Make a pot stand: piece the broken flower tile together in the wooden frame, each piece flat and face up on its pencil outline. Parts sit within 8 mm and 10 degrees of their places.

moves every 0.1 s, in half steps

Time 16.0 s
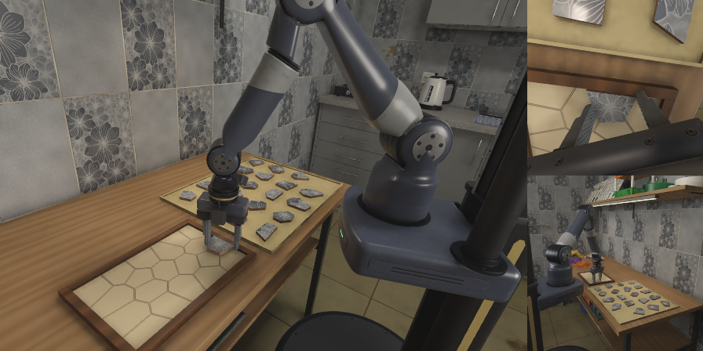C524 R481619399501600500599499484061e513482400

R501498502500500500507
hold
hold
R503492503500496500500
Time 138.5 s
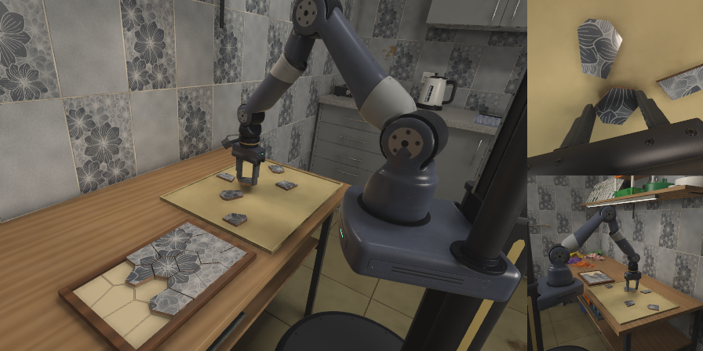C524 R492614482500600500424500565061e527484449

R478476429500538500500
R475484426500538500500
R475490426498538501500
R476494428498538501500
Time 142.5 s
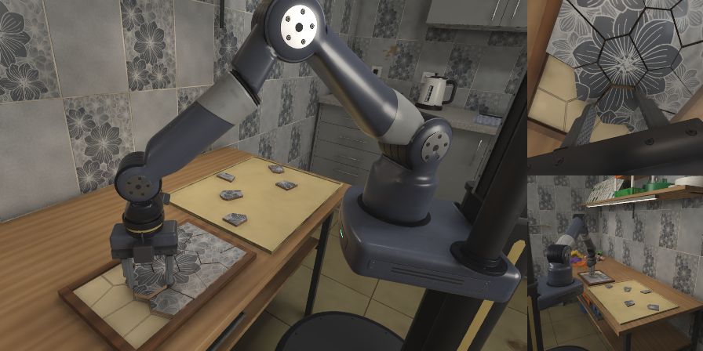C524 R450617364501600500598499521061e505497380

hold
hold
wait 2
R503498503
hold
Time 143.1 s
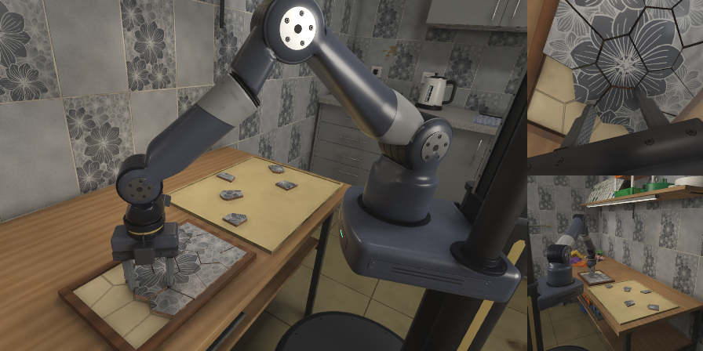C524 R450618364501600500598499521061e505497380

R503496503
hold
hold
R501498502
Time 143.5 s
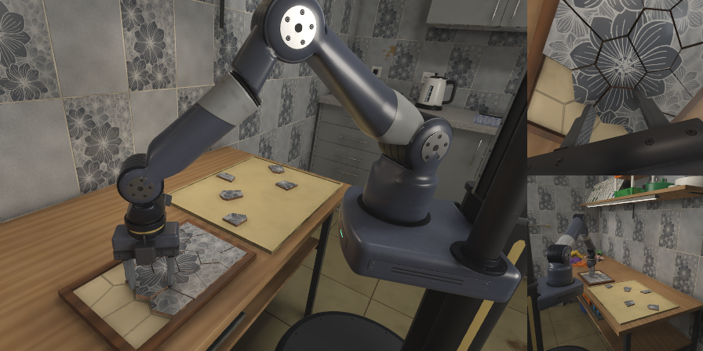C524 R450618364501600500598499521061e505497380

R501498502500500500510
R501498502500500500507
hold
hold
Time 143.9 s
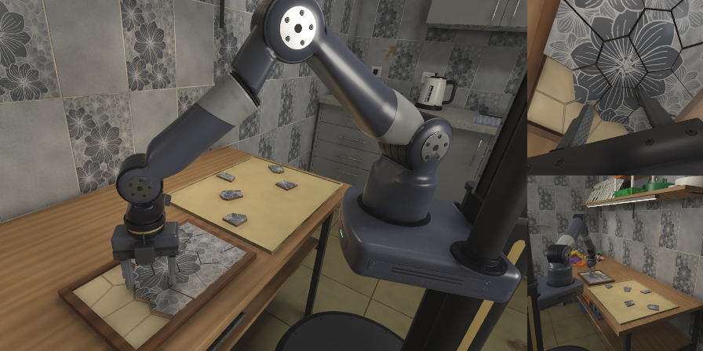C524 R450618364501600500598499521068e505497380

R503496503500498500500
R505486506500494500500
R508472514500490500500
R520464533500480500500
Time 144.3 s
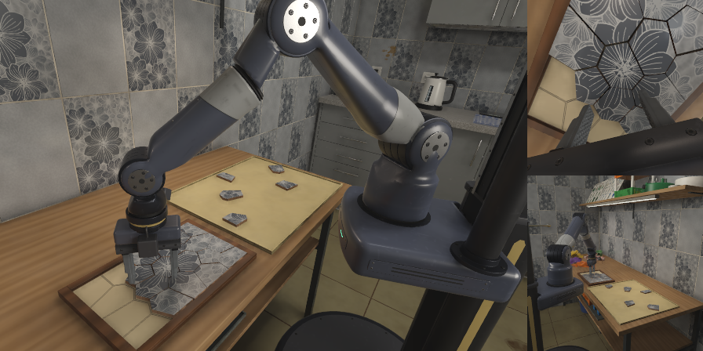C524 R451615366501600501596499527068e506494381

R532464551500470500500
R539470566500466500500
R542480573500466500500
R547488578500466500500
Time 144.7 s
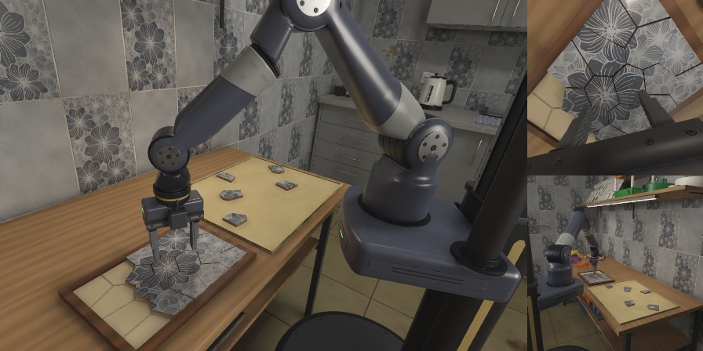C524 R459609381500600500586499551068e511485389

R546492576500466500500
R543494575500466500500
R544496577500466500500
R546498576499466498500
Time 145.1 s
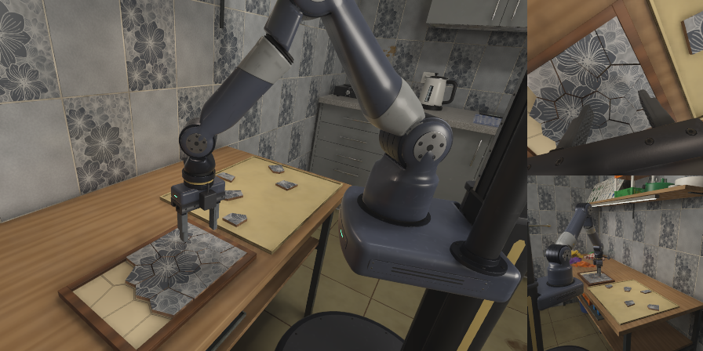C524 R469608397500600500571500571068e515479398

R546500576501464497500
R545502578502464499500
R544504577500466500500
R544506577500466500500
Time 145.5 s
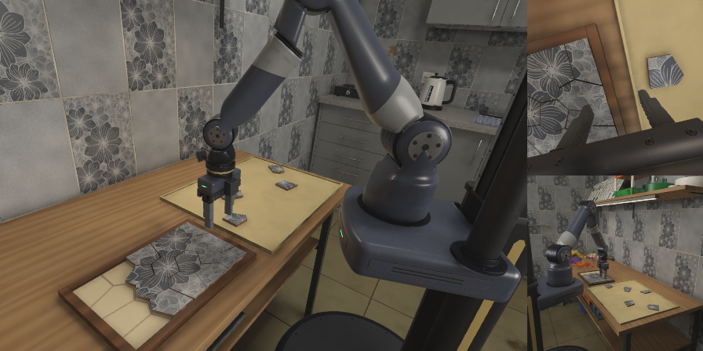C524 R478609413501600499550500587068e518476408

R543510575500466500500
R542520571500466500500
R539530566502466499500
R528534547502466499500
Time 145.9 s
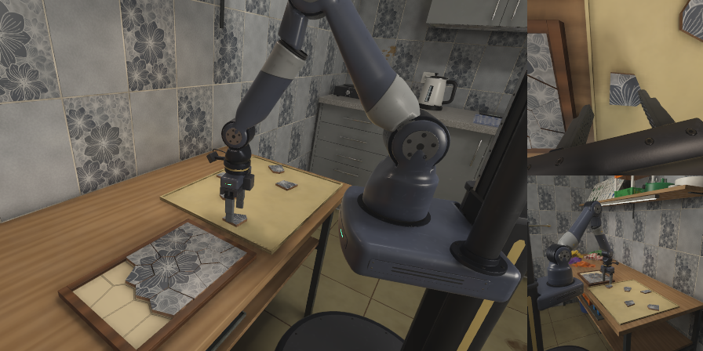C524 R487614428501600500526500597068e519477418

R514530525500472500500
R507520510500482500500
hold
hold
R502498499
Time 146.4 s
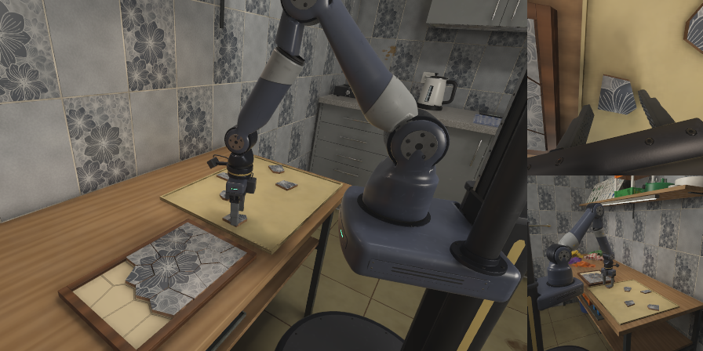C524 R488618430501600500515500599068e517480421

hold
hold
hold
R502500499
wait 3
R500508500
R500516500
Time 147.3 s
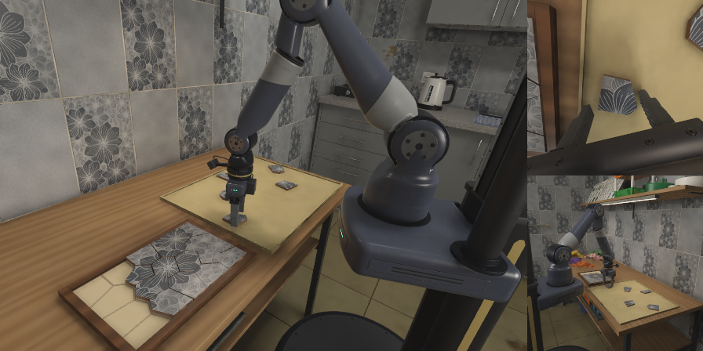C524 R488619430501600500515500599068e516480421

hold
R501502502
R501500502501500502484
hold
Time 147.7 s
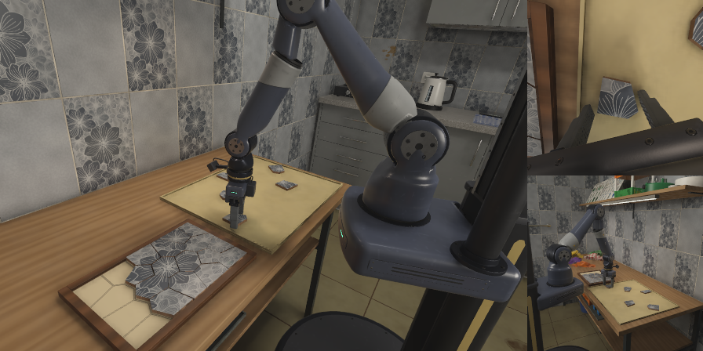C524 R488620430500600500515500599062e515482422

R502498499500500500500
hold
R500496500
R499486498500504500494
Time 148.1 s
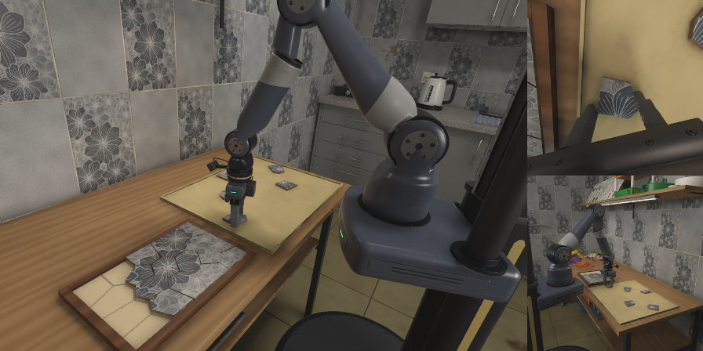C524 R488620430501600500516500599056e515481422

R494472492500512500500
R478462477500522500500
R465460463500530500500
R457468454500534500500
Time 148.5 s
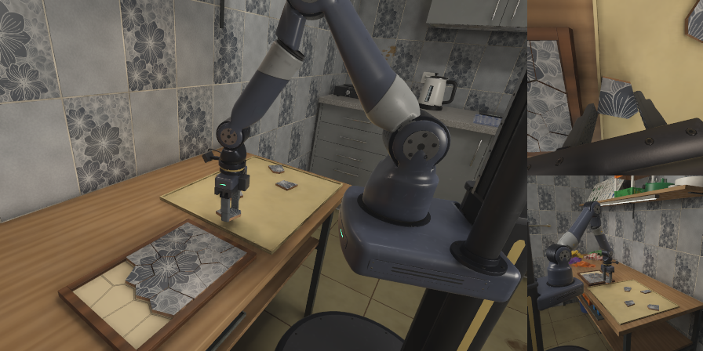C524 R482612424501600500533500594056e518477417

R452476449500536500500
R450484448500536500500
R450490448498536501500
R450494448498536501500
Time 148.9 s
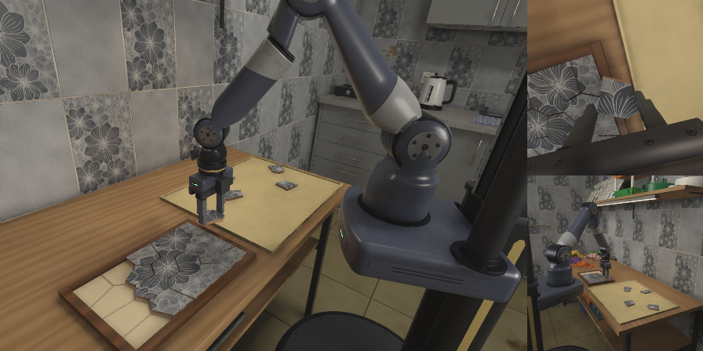C524 R471609413501600500558499582056e516478409

R449494446500536500500
R448496445501536502500
R449498446501536502500
R447498447498536501500
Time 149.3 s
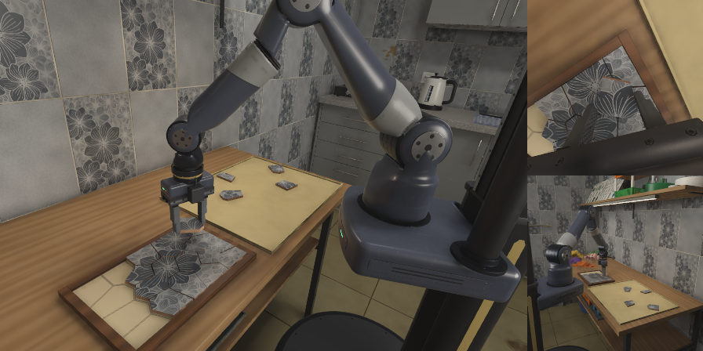C524 R459609401501600501578499563056e512483402

R450498448498536501500
R449498446501536502500
R450498448501536502500
R449500446498536501500
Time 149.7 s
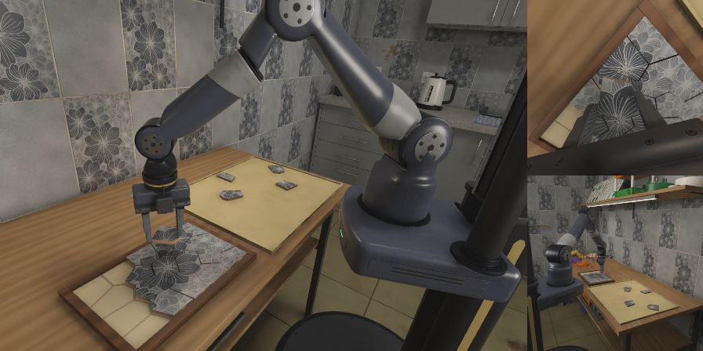C524 R447609389501600500592499539056e507489395

R449502446498536501500
R450502448501536502500
R450504448501536502500
R450508448498536501500
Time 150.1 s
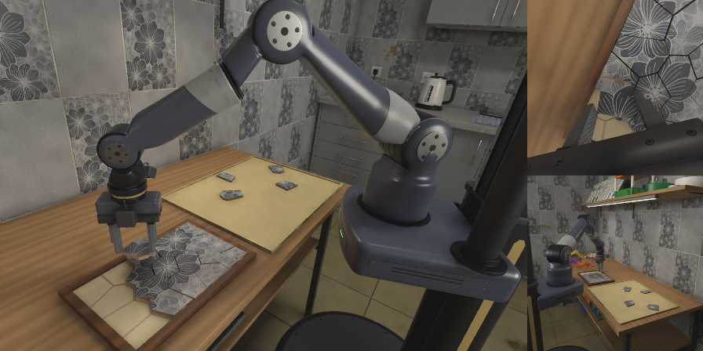C524 R436610377501600501599499513056e502498389

R452514454498534501500
R463520462501534502500
R478522477501530502500
R491512491498518501500
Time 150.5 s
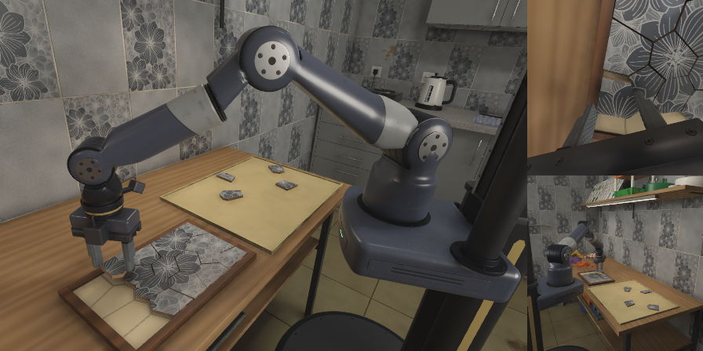C524 R429615370501600500599499490056e498509385

R499502498
hold
hold
R501502502
R501508502
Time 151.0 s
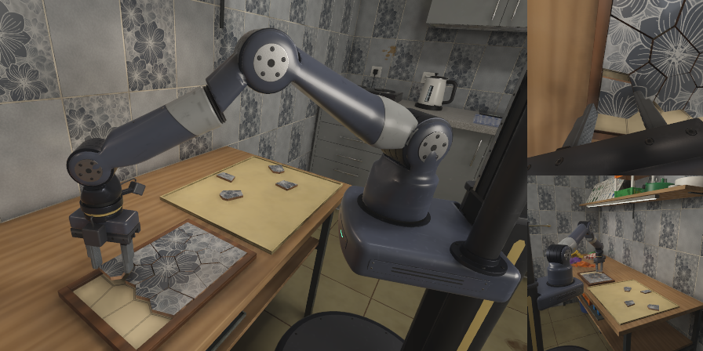C524 R429615370501600500599499489056e497510385

R501512502
R501512502501500502500
R503508507
R507504510
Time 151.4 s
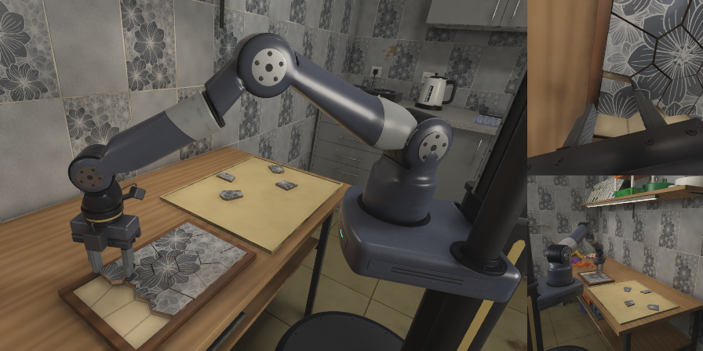C524 R428618370501600500599499489056e497511385

R504498509
hold
R503498501
hold
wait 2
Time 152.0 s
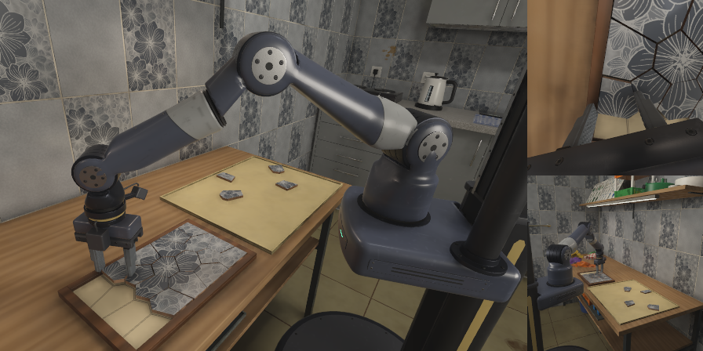C524 R429618371501600500599499489056e497511385

R501498502500500500510
R501498502500500500507
hold
hold
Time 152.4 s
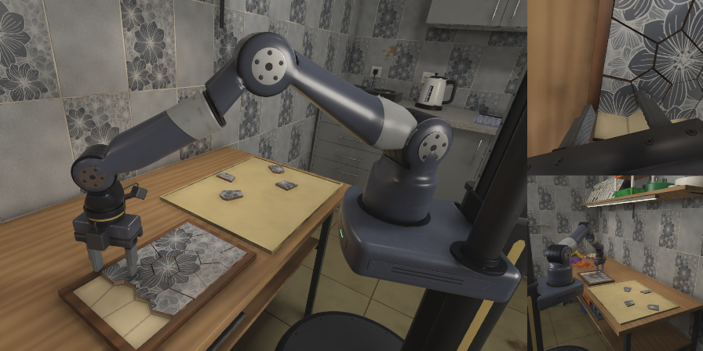C524 R429618372501600500599499489063e497511385

R503490503
R506478508500502500500
R509468524
R515464548500502500500
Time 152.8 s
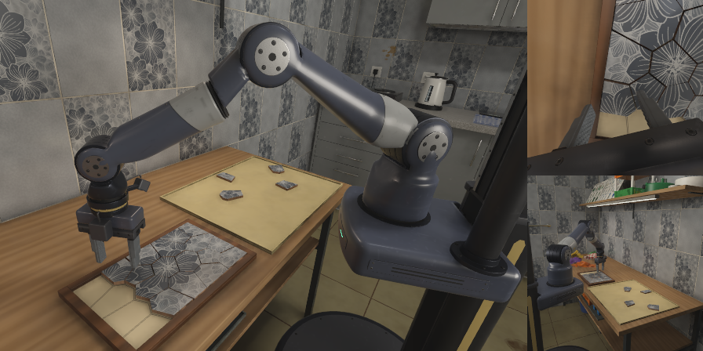C524 R430615374501600500599499488063e498507386

R524466571500504500515
R530472590
R535482600500502500500
R537490604500502500500
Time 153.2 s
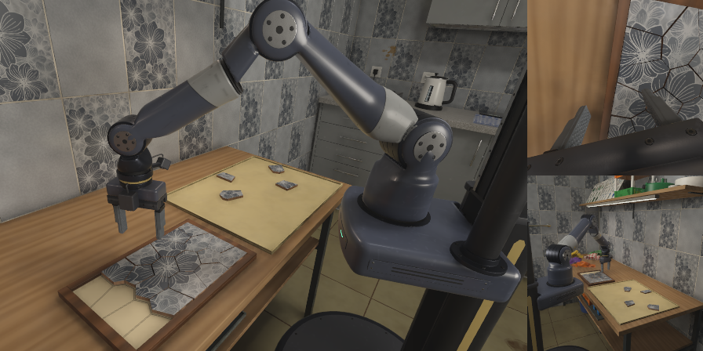C524 R437609394501600500599499486078e502497396

R534494603500502500500
R535496605500502500500
R535498605500504500500
R536498602
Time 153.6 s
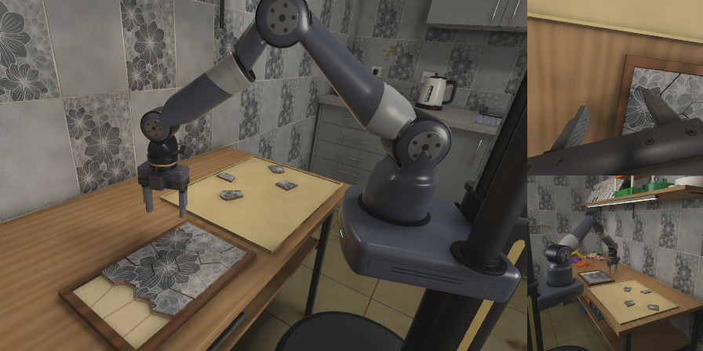C524 R444609417500600500599500483078e505492409

R535498600500502500500
R536498602
R534498603502502499500
R535498605502504499500
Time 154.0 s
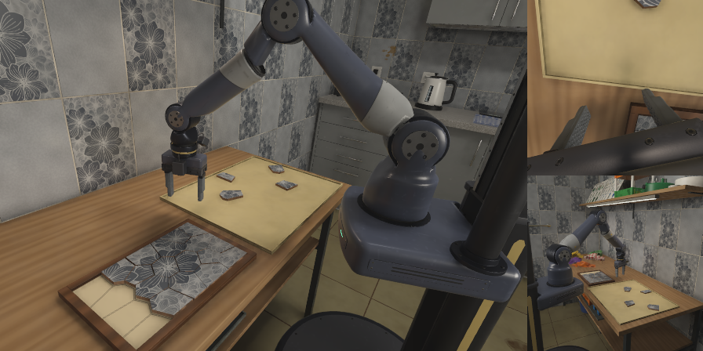C524 R451609439501600500598499482078e508490421

R534498603
R535498600500502500500
R534498603500502500500
R533498601500504500500
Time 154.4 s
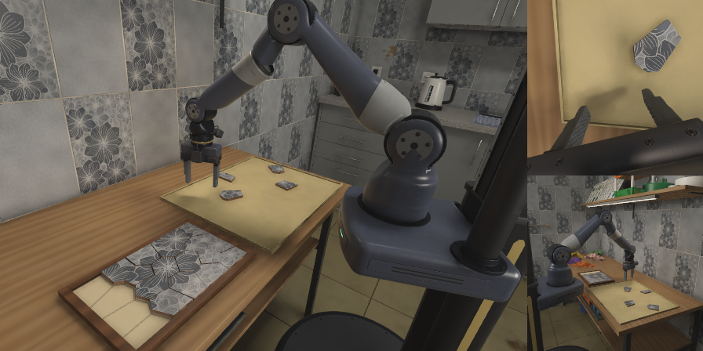C524 R458608462500600499598499480078e512490434

R535500600
R537502604
R535504600502502499500
R535508600502504499500
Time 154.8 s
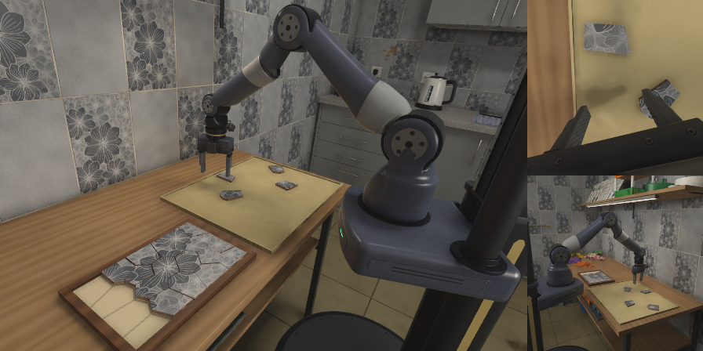C524 R465609481501600499598499479078e517494446

R532518593
R528526586501502502500
R523532564500502500500
R514534535500504500500
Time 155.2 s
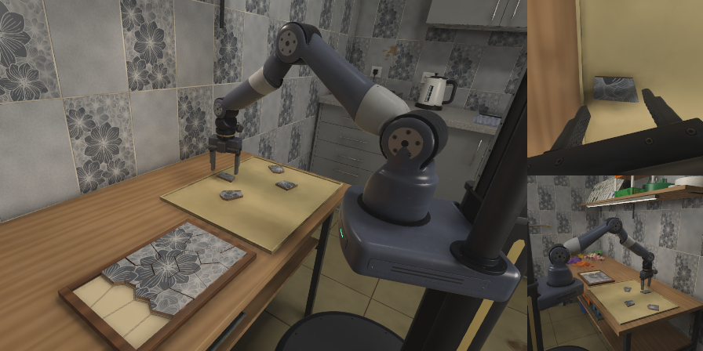C524 R471615499501600499597499477078e519502456

R507526515
R502510504
hold
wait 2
R502498499
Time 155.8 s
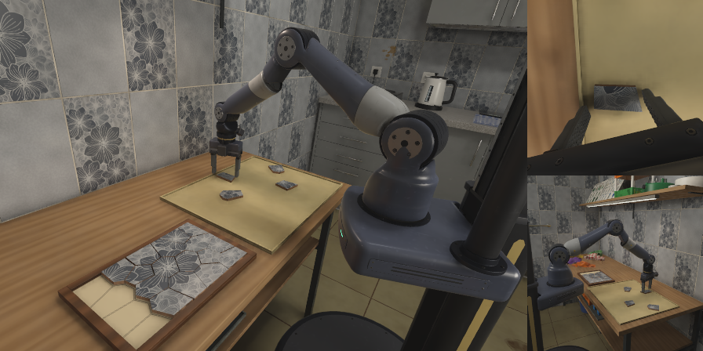C524 R471618501501600499597499475078e519504458

R502502499
R502510499
R502512499
R502508499
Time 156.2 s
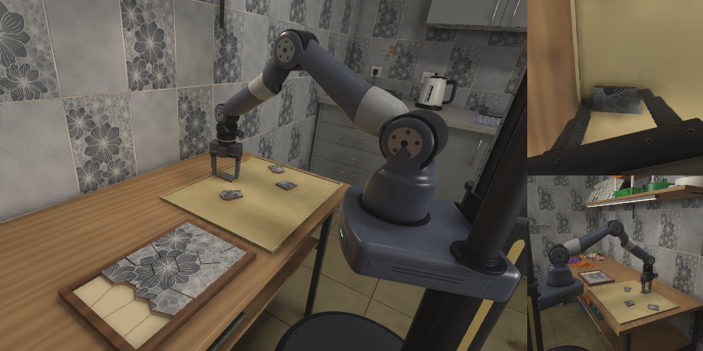C524 R471620501501600499597499475078e518506459

hold
hold
R501498497500500500485
hold
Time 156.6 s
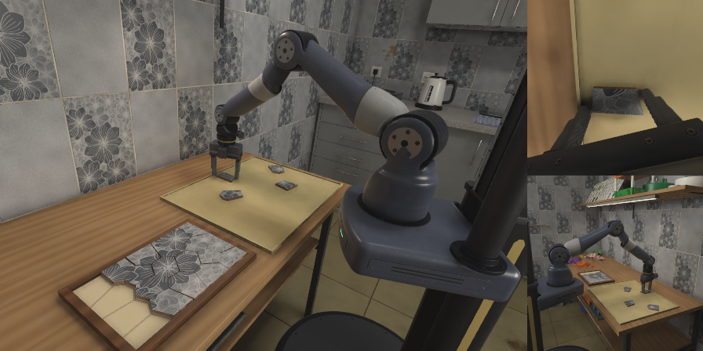C524 R471620501500600499597499475076e518506459

hold
hold
R502496499
R500486496500494500494
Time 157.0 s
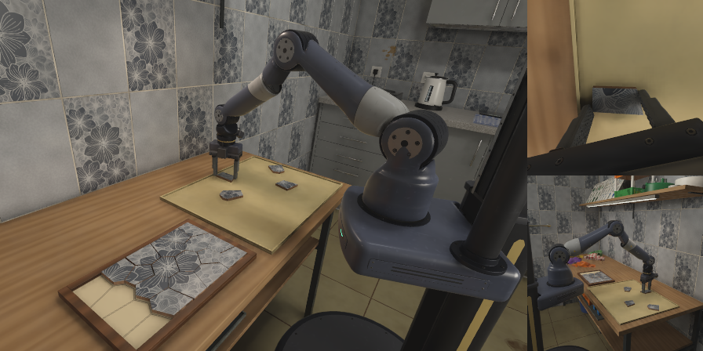C524 R471620501501600499597499476068e518506458

R499472489500488500500
R498460468500482500500
R496456444500476500500
R496462418500474500500
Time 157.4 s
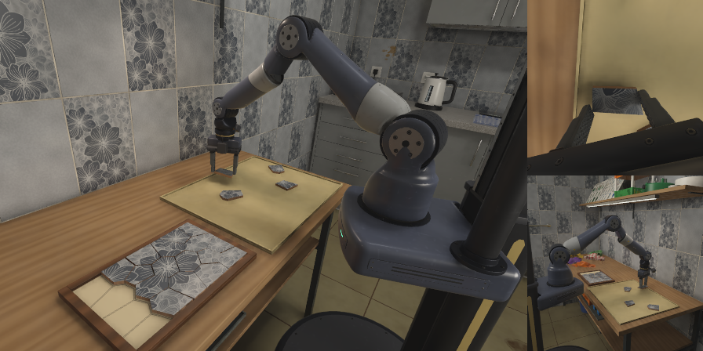C524 R470612492501600499600499491068e519498454

R492472402500474500500
R491482394500474500500
R491490390500472500500
R492496391500472500500
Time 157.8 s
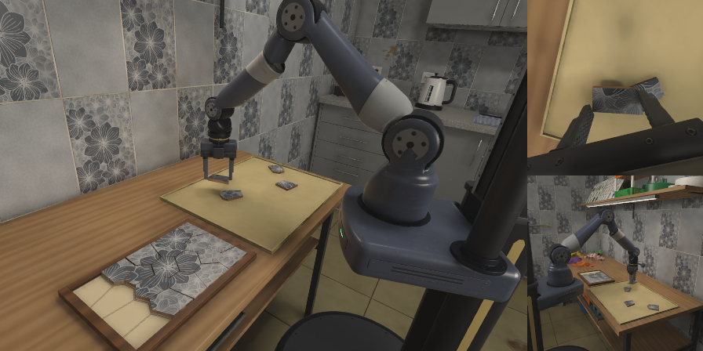C524 R468609469501600500599499512068e518489441

R492496391500472500500
R492498391498474501500
R490500392498474501500
R491498394500474500500
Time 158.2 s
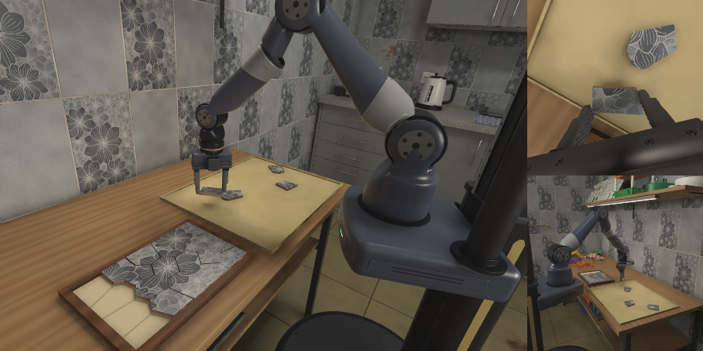C524 R466609446501600500595499531068e515484428

R492498391500474500500
R492498391498472501500
R492498391498472501500
R491498394500474500500
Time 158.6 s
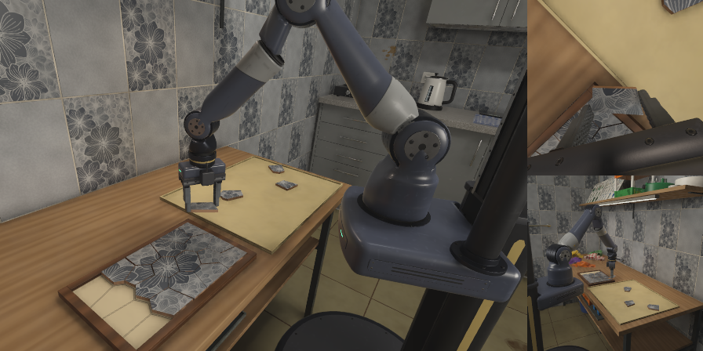C524 R464609425500600500588500548068e514482415

R491500394499474498500
R492500391499472498500
R491498390498472501500
R493498393498474501500
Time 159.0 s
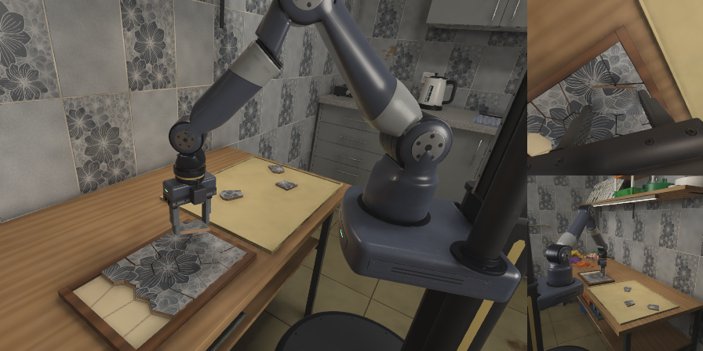C524 R462609398501600500574499567068e512482401

R493498393498474501500
R491498394500474500500
R490498392500472500500
R490498392498472501500
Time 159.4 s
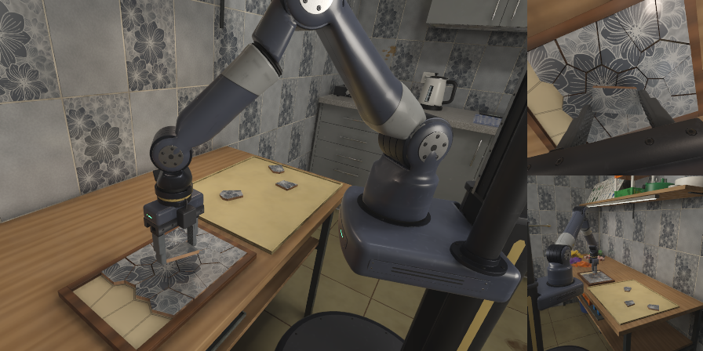C524 R459609375501600501559499581068e512484388

R492500391498472501500
R492502391500474500500
R494506395500474500500
R492510402498472501500
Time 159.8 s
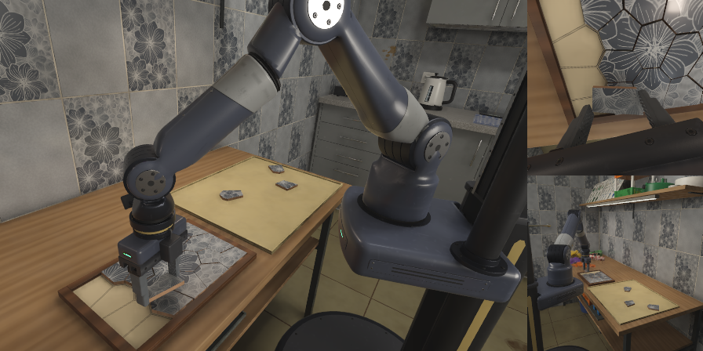C524 R457610351501600501541499591068e512490375

R494514419498474501500
R496518443499474498500
R499520463500474500500
R500514485498484501500
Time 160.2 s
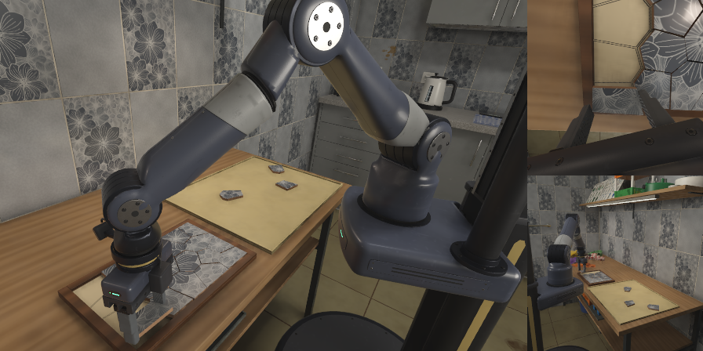C524 R456615340501600501523499597068e510496367

hold
hold
R503496501500500500500
R503498501
R503504501
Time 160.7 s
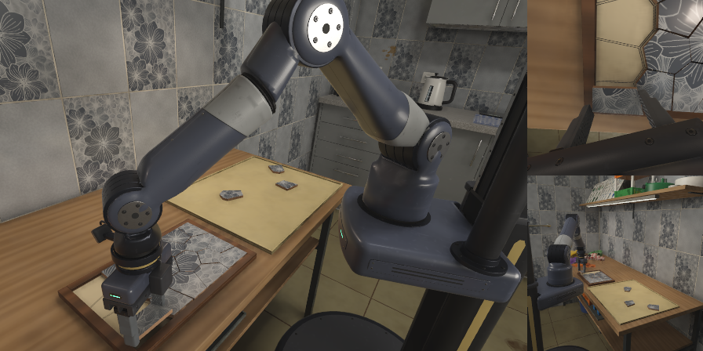C524 R456615340501600501523499597068e510497367

R501510502
R501512502
R503512501
R503510501
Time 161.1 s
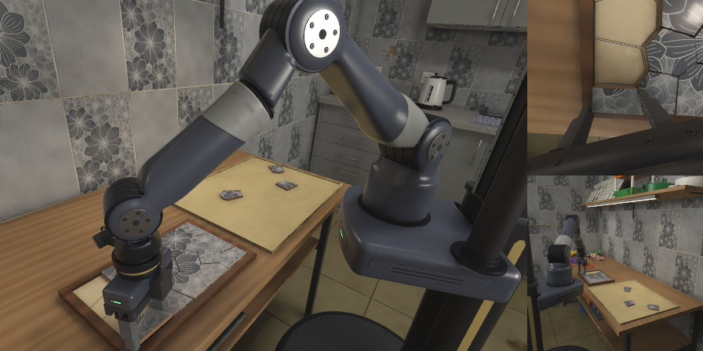C524 R456618340501600501523499597068e509498366

hold
R503500501
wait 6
R501496502
hold
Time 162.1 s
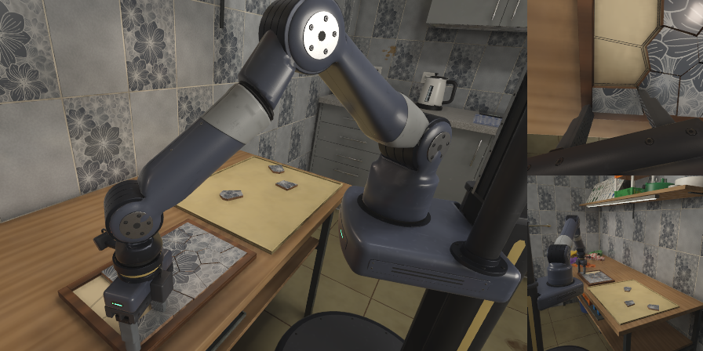C524 R456619340501600501523499597068e509499366

hold
R503498501
R503498501500500500510
R503498501500500500507
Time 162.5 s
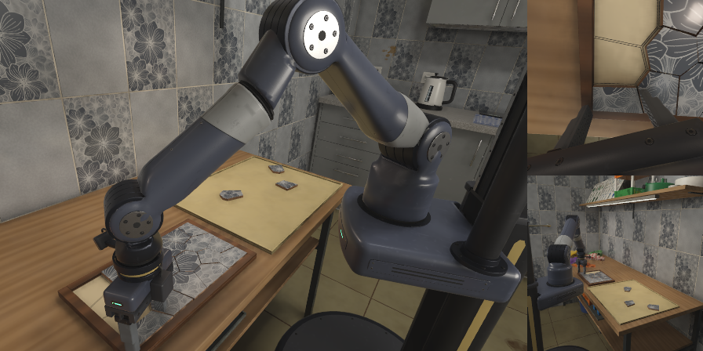C524 R456618340501600501523499597072e509499366

hold
hold
R502496504
R503486507500496500500
R507472515500494500500
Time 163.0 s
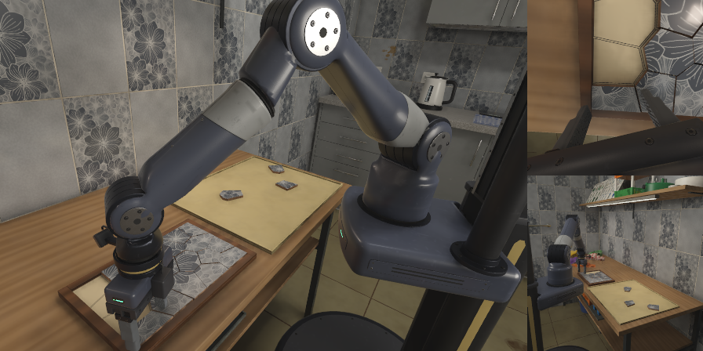C524 R457617341501600501521499598075e510498367

R513464534500494500500
R520464557500494500505
R529470581498494501500
R534478599500492500500
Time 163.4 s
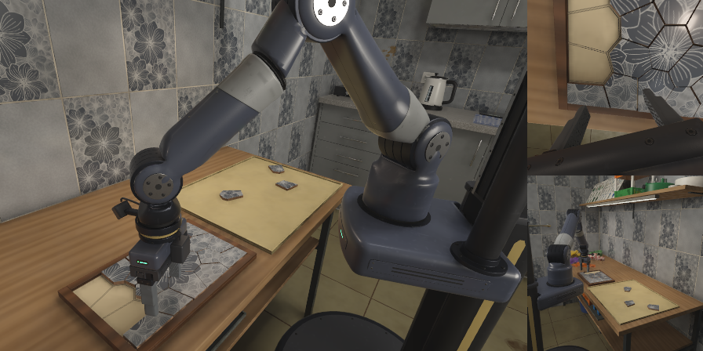C524 R460610352501600500517500599080e513489374

R538486606500492500500
R539492608500494500500
R539496608500494500500
R537498604502492499500
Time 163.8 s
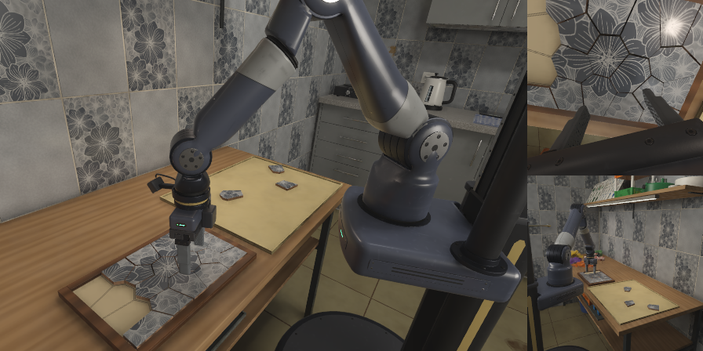C524 R469609377501600500511500599080e516480386

R536498607502494499500
R536498607500494500500
R538498606500494500500
R538500606500492500500
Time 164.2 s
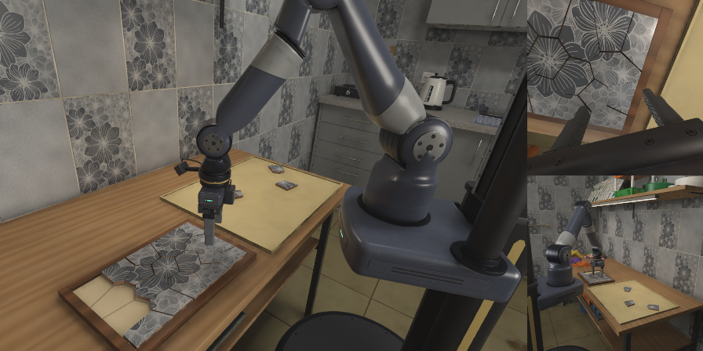C524 R477608400501600499506500600080e518476399

R539500608502492499500
R536500607502494499500
R535498605501494502500
R537498604501494502500
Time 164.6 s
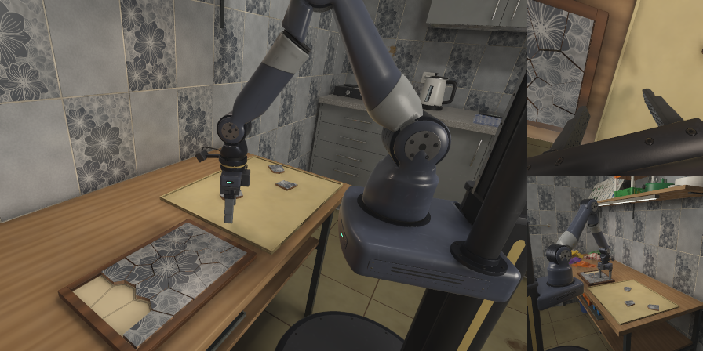C524 R484608420500600499501501600080e521474413

R539500608502494499500
R538500606502492499500
R537498604502492499500
R538498606502494499500
